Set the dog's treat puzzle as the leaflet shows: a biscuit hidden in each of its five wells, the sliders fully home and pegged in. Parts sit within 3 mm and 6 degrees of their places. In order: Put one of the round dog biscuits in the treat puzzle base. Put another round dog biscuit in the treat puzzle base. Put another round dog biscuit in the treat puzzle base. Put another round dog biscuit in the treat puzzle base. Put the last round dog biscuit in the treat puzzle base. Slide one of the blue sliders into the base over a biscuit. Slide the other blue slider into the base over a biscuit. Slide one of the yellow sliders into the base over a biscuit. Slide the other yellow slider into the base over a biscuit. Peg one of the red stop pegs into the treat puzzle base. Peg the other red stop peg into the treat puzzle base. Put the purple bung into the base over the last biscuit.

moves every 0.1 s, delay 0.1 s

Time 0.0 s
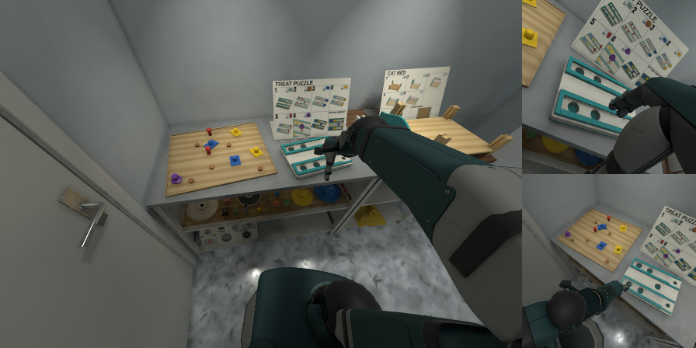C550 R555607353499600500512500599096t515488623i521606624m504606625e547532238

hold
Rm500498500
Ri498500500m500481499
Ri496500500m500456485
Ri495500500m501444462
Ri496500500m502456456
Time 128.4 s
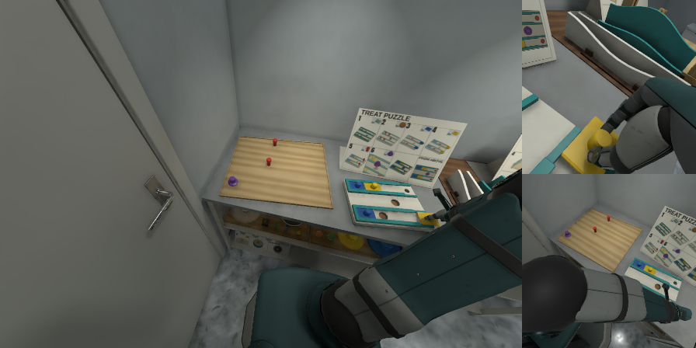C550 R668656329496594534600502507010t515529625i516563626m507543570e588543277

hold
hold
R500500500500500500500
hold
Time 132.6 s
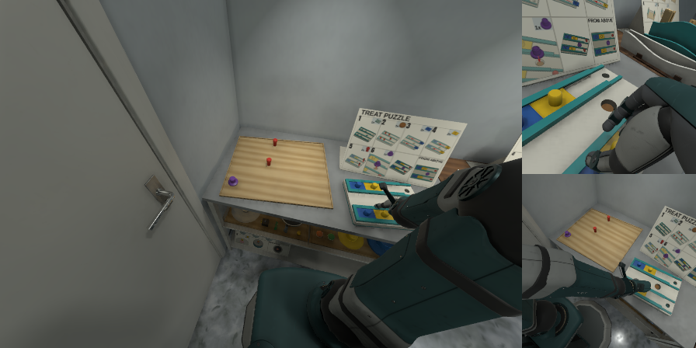C550 R617648342486589543596501529018t515524625i515570626m507543574e561532269

R461500539495481498500
R460500539496481498500
R458499539496481498500
R457499538496481497500
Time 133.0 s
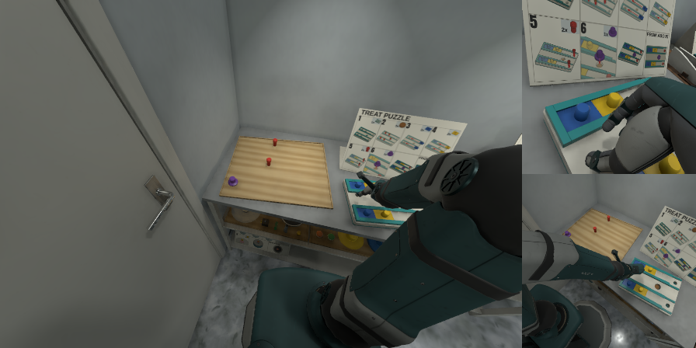C550 R604648355480592533587501550017t515524625i515570626m507543574e560533272

R455500537496481497500
R454500536497481497500
R453500535497481497500
R452500534497481496500
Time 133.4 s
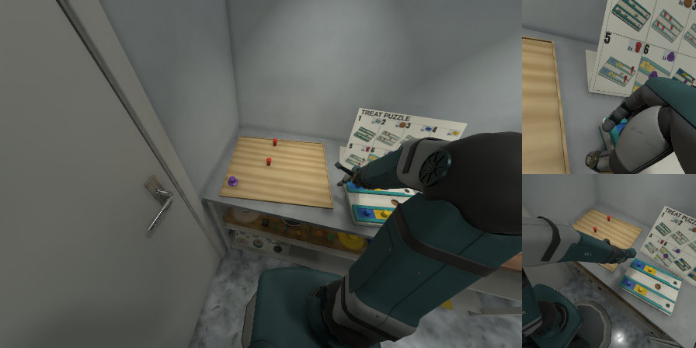C550 R587648369477595521570501571017t515524625i515570626m507543574e558534278

R451500532497481496500
R450500531498481496500
R449500529498481495500
R449500528498481495500
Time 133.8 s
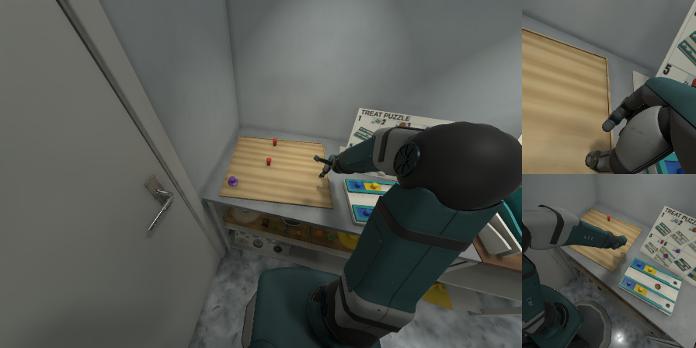C550 R568648381479597511549501587017t515524625i515570626m507543574e555536286

R449500527498481495500
R448500525499481495500
R448500524499481495500
R448500522500482494500
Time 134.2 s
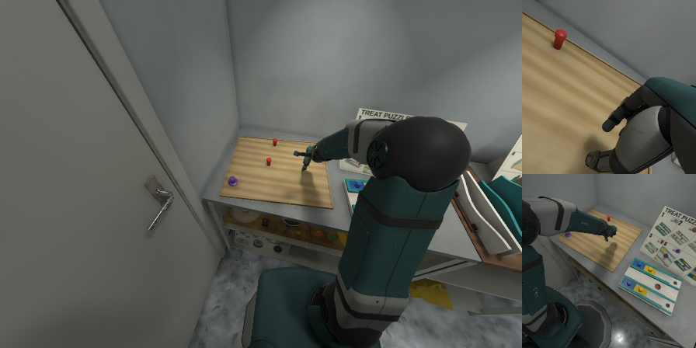C550 R549648391485599503524501597017t515524625i515570626m507543574e551539293

R448501522500481494500
R448500520500482494500
R450500519501483494500
R456500516501485495500
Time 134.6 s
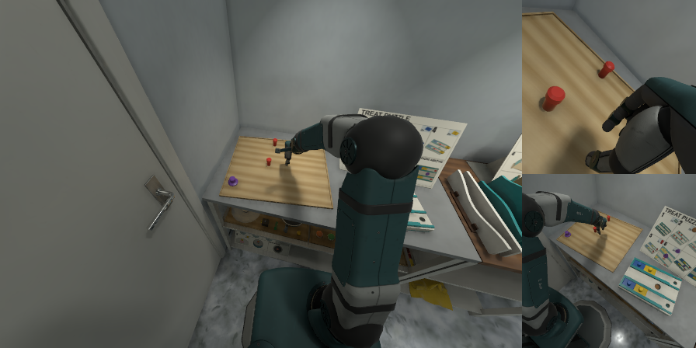C550 R529648400494600499498501600017t515524625i515570626m507543574e544544300

R465500513501488496500
R476500508501492497500
R488500504
hold
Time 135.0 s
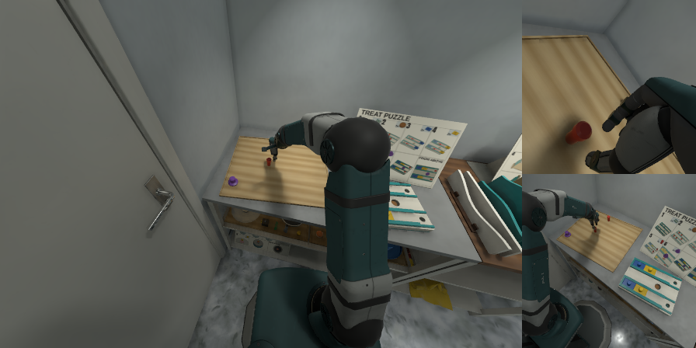C550 R515648405500600500480500598017t515524625i515570626m507543574e539547305

hold
hold
R494509505500499500500t500495500i500505500
R490518510
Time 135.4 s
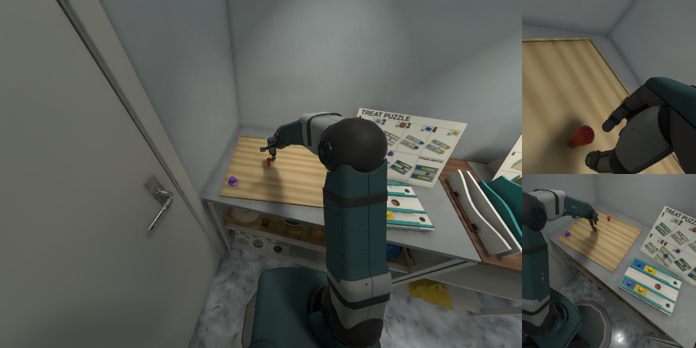C550 R514648406500600500479500598018t515524625i515570626m507543574e539548305

R491523509500499500500
R495521504
R498513500
hold
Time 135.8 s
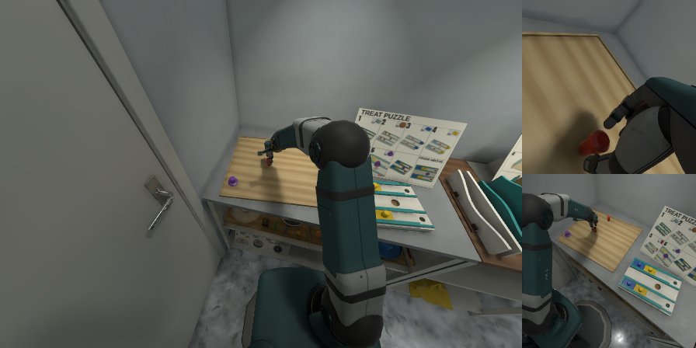C550 R510657408500600500478500598025t515519625i515575626m507543574e537552311

hold
hold
hold
Rt500508500i500494500
hold
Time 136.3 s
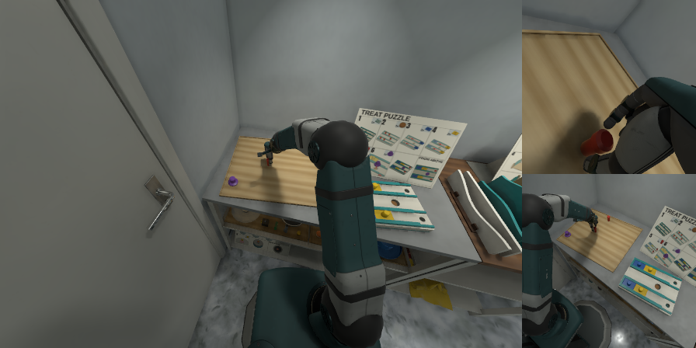C550 R510657408500600500478500598025t515519625i515575626m507543574e536553311

Ri500494500
Rt500507500i500494500
Rt500506500i500494500
Ri500494500
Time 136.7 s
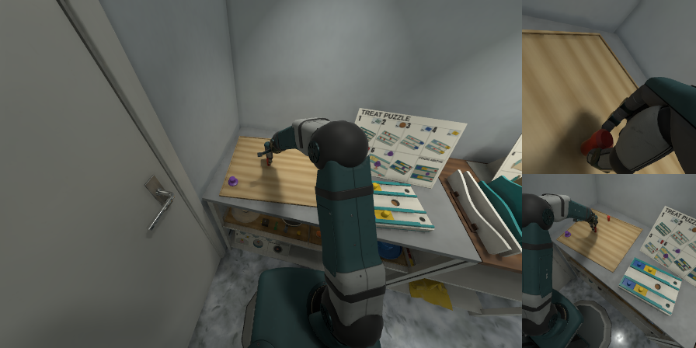C550 R510657408500600500478500598012t515528625i516567626m507543574e536553311

Rt500502499i500496499
Rt501506498i501493498m500500498
R500498500t501507497m500500497
R501487500t501510498i501492498
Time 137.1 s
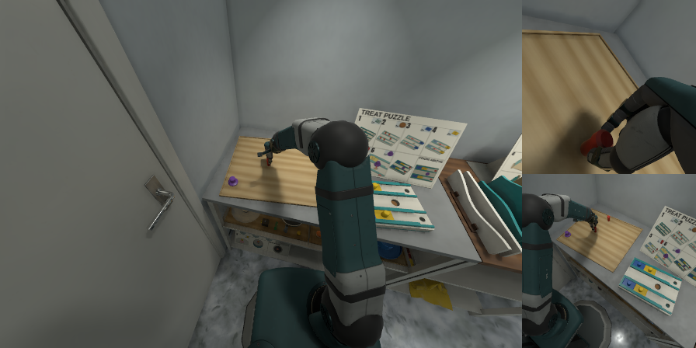C550 R510657408500600500478500598011t515529625i515565626m507543573e536553311

R503474500m500500497
R512463497500502500500t500509498m500500497
R524462493500504500500m500500497
R539473488500507500500
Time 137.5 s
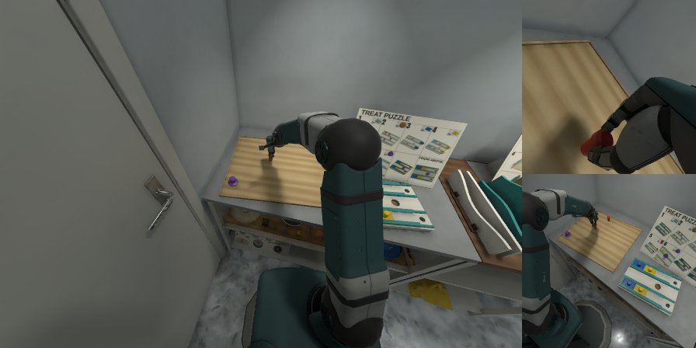C550 R514646408500600500480500598010t515529625i515565626m507544569e538549307

R550486486499509500500t501508498m500500497
R555496485499510500500
R556499485500510500500
R557500484500510500500m500501498
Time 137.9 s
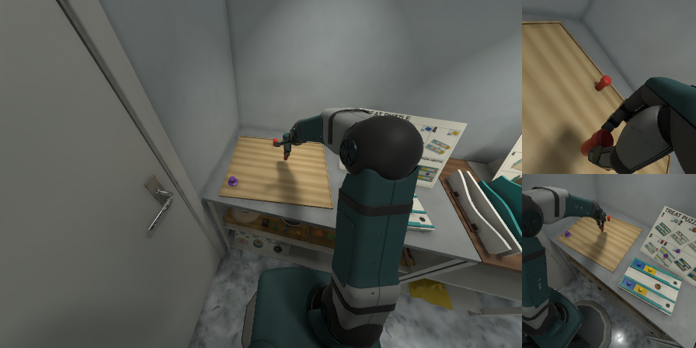C550 R536640401500600500494500600010t515529625i515565626m507544566e546542297

R558500484499511500500
R558500484499511500500
R558500484500511499500
R559500484500511499500
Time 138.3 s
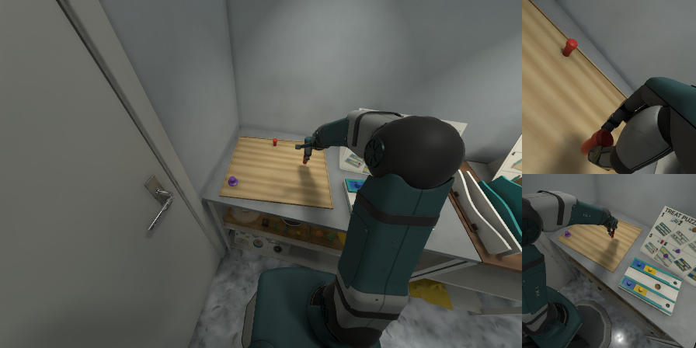C550 R556640396500600500508500600011t515529625i515565626m507545565e551540293

R559500484500512500500
R558500484500512500500
R558500483500512500500
R559500483499512499500
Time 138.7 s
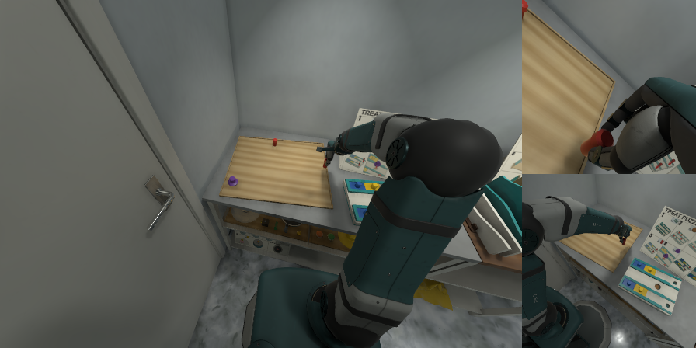C550 R581640389500600500527500596011t515529625i515565626m507545565e558538289

R559500483499512499500
R559500483500512499500
R558500483500512499500
R558500483500512500500
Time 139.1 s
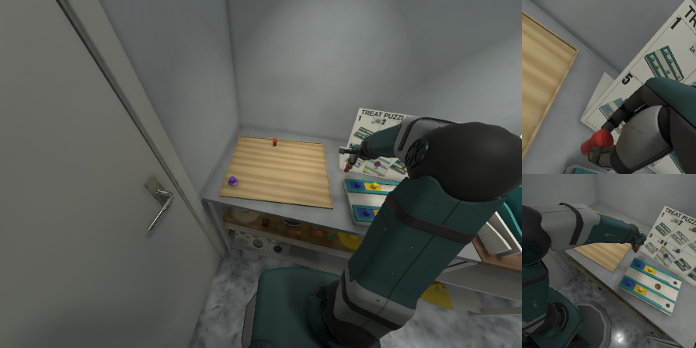C550 R604640383500600500543500590011t515529625i515565626m507545565e565539288

R559501483500511500500
R558500483500511499500
R558500483500511499500
R558500482500511500500
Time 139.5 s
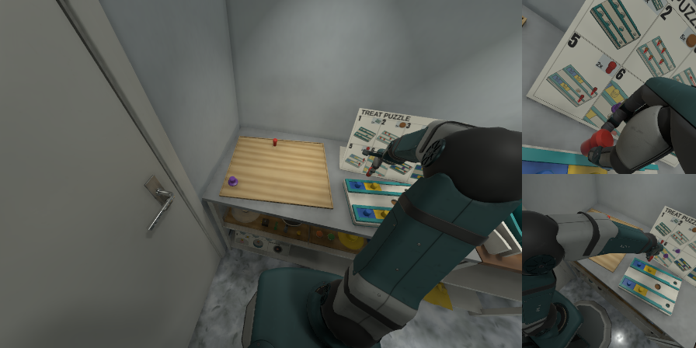C550 R624640377500600500555500583011t515529625i515565626m507545565e570540289

R558500482500510500500
R557500483500510499500
R557501483500509499500
R555504483500509499500
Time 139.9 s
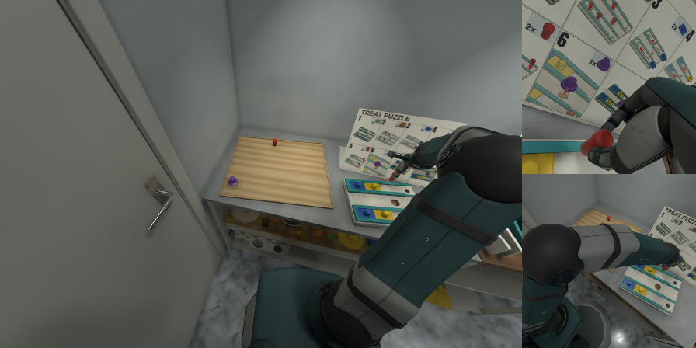C550 R648641371500600500567500574011t515529625i515565626m507545565e579544290

R550509484500508500500
R536515488500506500500
R521519493
R508514496500501499500
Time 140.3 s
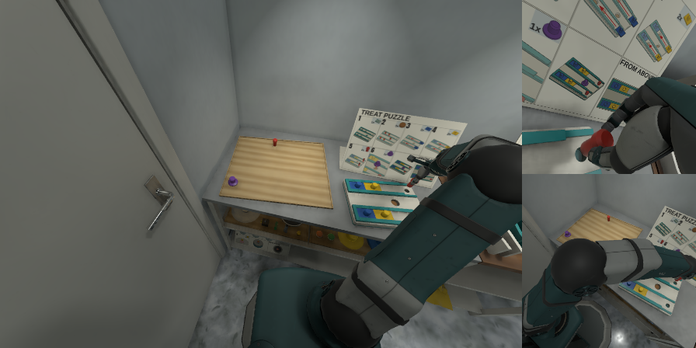C550 R665646366499600500574501567011t515529625i515565626m507545565e590551292

R503506498
hold
hold
R500503500500500499500
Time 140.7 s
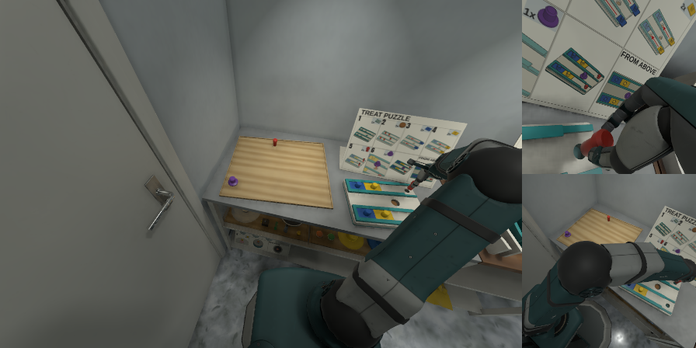C550 R666648366500600500574500567011t515529625i515565626m507545565e590551292

R499507500501499498500
R499509500
R499507500
R500505500
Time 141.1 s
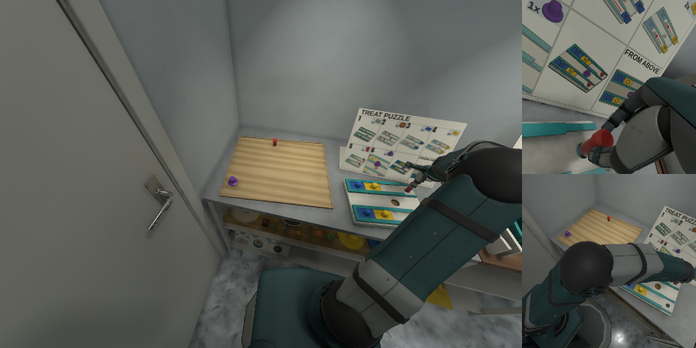C550 R666651366502600501574498567011t515529625i515565626m507545565e591552293

R500504500
R500504500
R500504500
R500504500
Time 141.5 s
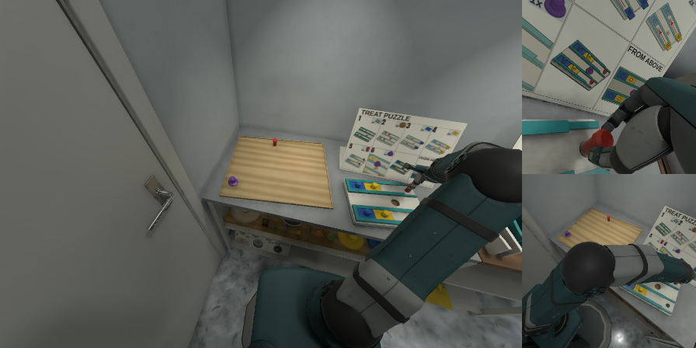C550 R666652366502600501574498567011t515529625i515565626m507545565e591552293

R500505500
R500506500
R500507500
R500506500
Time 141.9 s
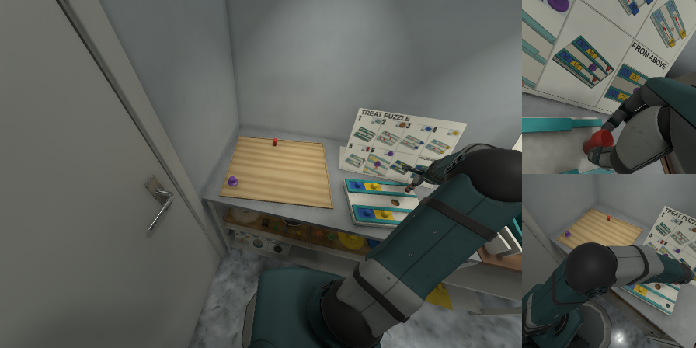C550 R666655366502600501574498567011t515529625i515565626m507545565e592553294

R500505500
hold
hold
hold
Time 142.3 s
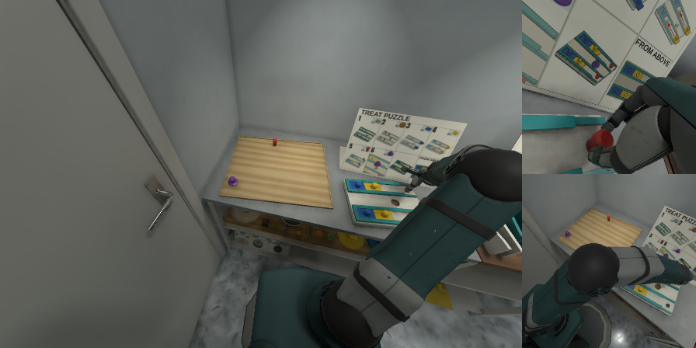C550 R666656366502600501574498567011t515529625i515565626m507545565e593554294

Rt500504499i500496499
Rt500501500i500499500
Rt500498500i500502500
Rt500496500i500504500
Rt500491500i500509500m500500502
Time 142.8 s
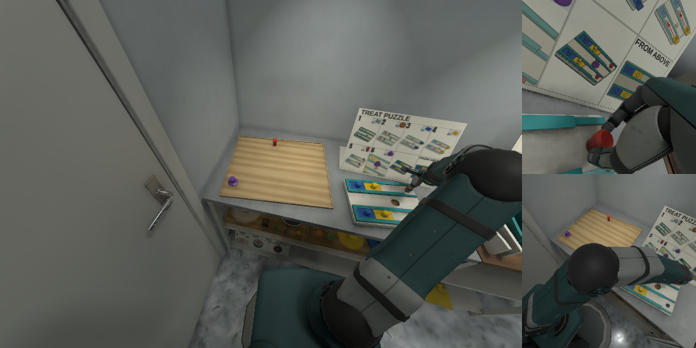C550 R666656366502600501574498567013t515528625i515567626m507545565e593554294

Rm500501504
Ri500504500m500499507
Rt500498499m499499507
hold
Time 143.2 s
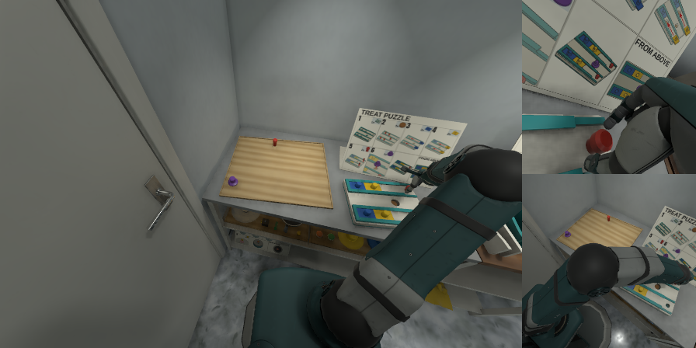C550 R666656366502600501574498567024t515520625i515574626m507544571e593554294

Rm500500503
hold
Rm500500501
R499493500
R496481502
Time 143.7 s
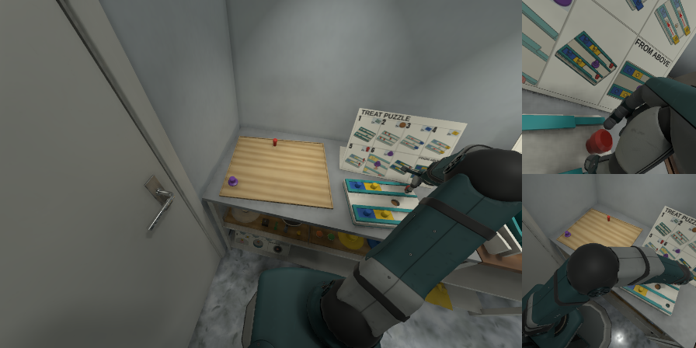C550 R666656366501600501574498567024t515520624i515574626m506544574e593554294

R485476507500497500500
R467481516500494500500
R454490523500492501500
R448496526500490501500
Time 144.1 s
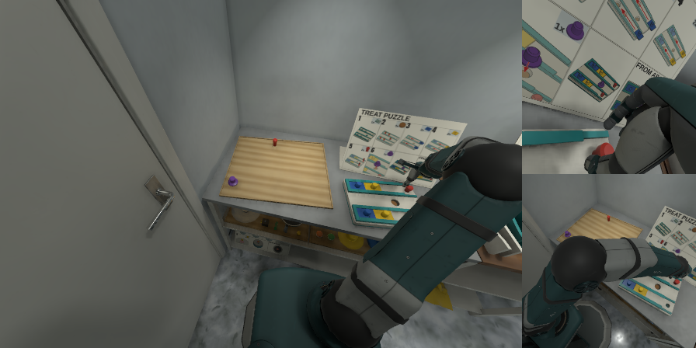C550 R657648370501600501570498571024t515520624i515574626m506543574e587550293

R447499526500490500500
R446499527500489500500
R445499528500489501500
R444499528500489501500
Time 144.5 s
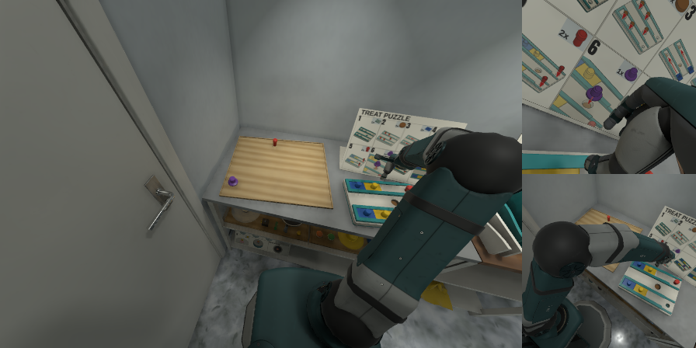C550 R636647380501600501558498581024t515520624i515574626m506543574e579546294

R445499528500488500500
R445499528500488500500
R445500528500488500500
R444499528499488500500
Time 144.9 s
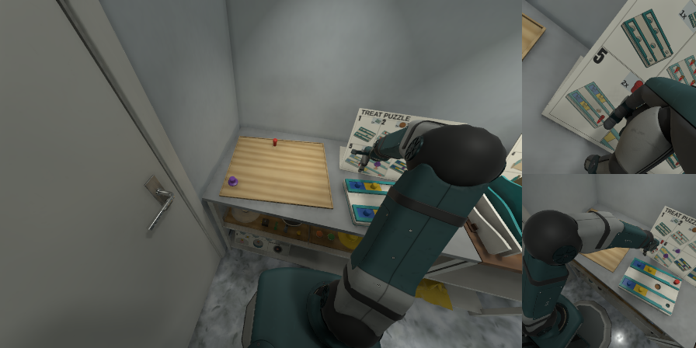C550 R614647391501600501544499590024t515520624i515574626m506543574e571545297

R444499528499487500500
R445499529499487499500
R446499530500487499500
R447500532500489500500
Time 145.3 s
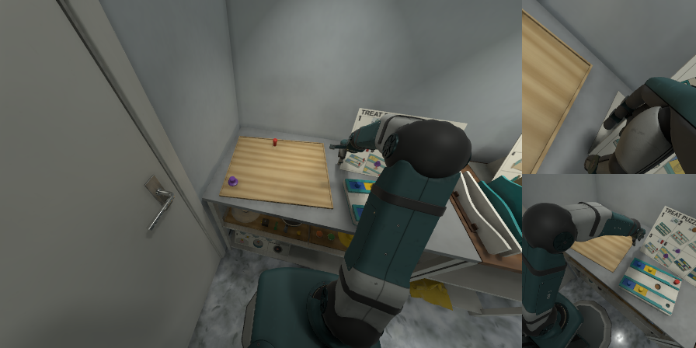C550 R592647402503600500527500596024t515520624i515574626m506543574e565546302

R447500532500491501500
R448501532500493502500
R448501532501493502500
R448501532501493502500
